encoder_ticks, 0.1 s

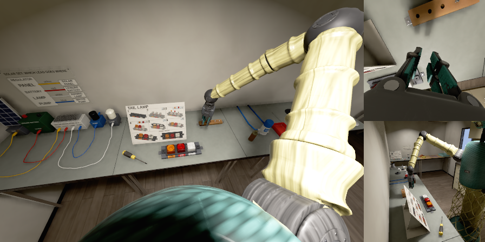R joints 133 46 10 111 -71 -41 -96, 643 -437 142, 0 0 -100, -75 -67 0, 24. Torso joints 808. Base. Head -22 46. Camera 125 -32 807, 64 -26 -72, -37 -93 0
3565,2576,2165,3314,1238,1582,951,24,808,0,0,2048,1798,2572

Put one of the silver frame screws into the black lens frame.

3561,2629,2177,3260,1234,1538,750,24,807,0,0,2048,1799,2572
